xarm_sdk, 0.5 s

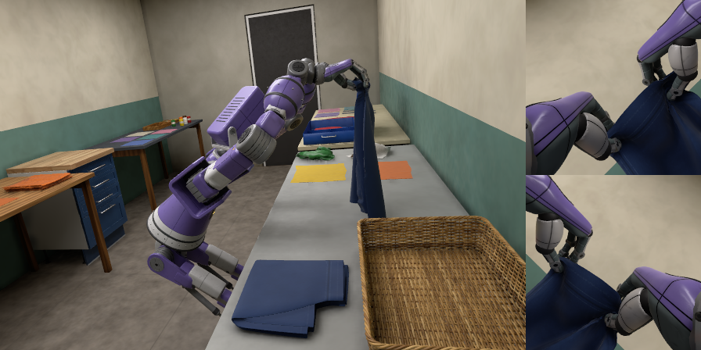R 657 -58 499, 70 11 -70, 67 24 70, 3, tips 16 40 123, 21 57 125, 4 57 125, -13 52 122. L 660 68 502, 70 -11 -70, -67 25 -70, 0, tips 15 -40 123, 19 -54 125, 5 -53 125, -13 -48 122. Base. Camera 612 -1372 608, -23 93 -28, 97 21 -12
right.set_servo_cartesian([657.2, -57.8, 499.4, 135.0, 5.7, 104.2])
right.set_gripper_position(23)
right.move_thumb(16.1, 39.6, 123.1)
right.move_index(21.2, 57.4, 125.3)
right.move_middle(3.8, 56.9, 125.5)
right.move_ring(-13.0, 52.2, 121.7)
left.set_servo_cartesian([659.7, 67.8, 502.4, -134.9, 5.8, -104.4])
left.set_gripper_position(0)
left.move_thumb(14.7, -39.7, 123.2)
left.move_index(19.4, -53.9, 125.5)
left.move_middle(4.6, -52.8, 125.3)
left.move_ring(-12.9, -48.0, 122.0)
base.move(0.0, 0.0, 0.0)

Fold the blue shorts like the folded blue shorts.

right.set_servo_cartesian([669.6, -58.1, 496.6, 135.0, 5.7, 104.2])
right.set_gripper_position(0)
right.move_thumb(16.0, 47.6, 120.2)
right.move_index(20.7, 50.8, 123.0)
right.move_middle(4.0, 54.3, 124.3)
right.move_ring(-13.0, 52.1, 121.7)
left.set_servo_cartesian([671.3, 67.1, 498.1, -134.9, 5.8, -104.4])
left.move_thumb(18.0, -61.9, 113.3)
left.move_index(20.3, -38.6, 119.1)
left.move_middle(5.0, -45.7, 121.8)
base.move(-0.1, -0.2, 0.0)
